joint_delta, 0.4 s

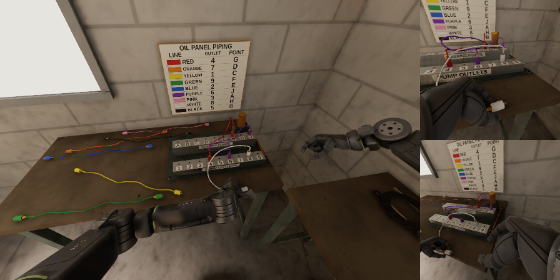R joints 53 77 -53 88 122 -62 5, 499 -345 177, -25 65 -72, 97 20 -16, 17, tips 13 19 105, 13 60 105, 5 36 62, -8 34 56, -18 33 50. L joints 40 12 -79 103 -3 -71 117, 458 -129 11, 18 -60 -78, -96 -28 0, 10, tips 13 -23 105, 13 -55 105, 5 -36 62, -8 -34 56, -18 -33 50. Torso joints 744. Base. Head 0 42. Camera 136 -2 571, 74 0 -67, 0 -100 0

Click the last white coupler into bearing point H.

R500500500499500499500499t500500500i500500500m500500500r500500500l500500499 L500499500497502501500490t500492499i500506500m500500500r500499499l500500500 B500500500
